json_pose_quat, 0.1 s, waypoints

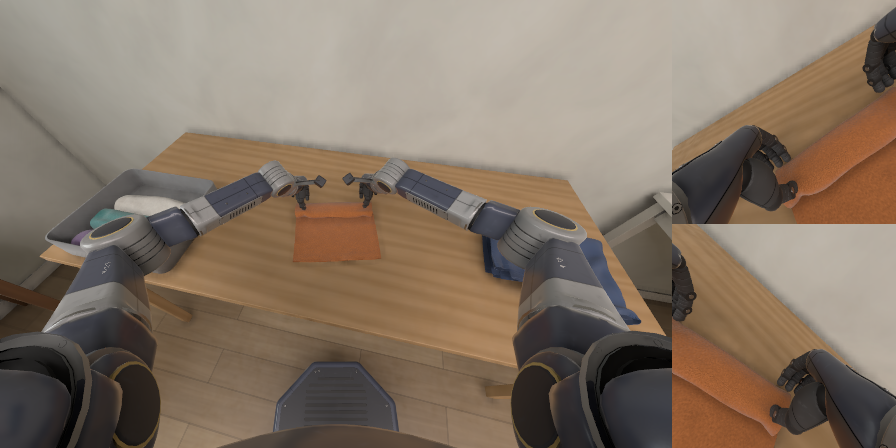R 655 -98 866, 2 9 -100, 100 6 3, 28, tips 15 25 125, 21 68 125, 4 68 125, -13 69 122, -28 70 109. L 646 107 865, 2 -9 -100, -100 4 -3, 27, tips 14 -26 124, 21 -68 125, 4 -68 125, -13 -68 121, -27 -70 109. Base. Head 0 52. Camera 110 0 1425, 62 0 -79, 0 -100 0
{"right": {"position": [0.655, -0.098, 0.866], "rotation": [0.023, -0.685, -0.727, -0.041], "gripper": 0.028, "thumb": [0.015, 0.025, 0.125], "index": [0.021, 0.068, 0.125], "middle": [0.004, 0.068, 0.125], "ring": [-0.013, 0.069, 0.122], "little": [-0.028, 0.070, 0.109]}, "left": {"position": [0.646, 0.107, 0.865], "rotation": [0.021, 0.693, -0.720, 0.040], "gripper": 0.027, "thumb": [0.014, -0.026, 0.124], "index": [0.021, -0.068, 0.125], "middle": [0.004, -0.068, 0.125], "ring": [-0.013, -0.068, 0.121], "little": [-0.027, -0.070, 0.109]}, "base": [0.000, 0.000, 0.000], "head": [-0.002, 0.902]}

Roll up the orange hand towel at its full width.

{"right": {"position": [0.657, -0.098, 0.864], "rotation": [0.029, -0.686, -0.727, -0.034], "thumb": [0.015, 0.024, 0.125], "index": [0.021, 0.070, 0.125], "middle": [0.004, 0.070, 0.125], "ring": [-0.013, 0.070, 0.122], "little": [-0.028, 0.073, 0.109]}, "left": {"position": [0.648, 0.107, 0.863], "rotation": [0.028, 0.693, -0.720, 0.034], "gripper": 0.029, "thumb": [0.015, -0.024, 0.124], "index": [0.021, -0.070, 0.125], "middle": [0.004, -0.070, 0.125], "ring": [-0.013, -0.070, 0.121], "little": [-0.027, -0.073, 0.109]}, "head": [0.000, 0.902]}
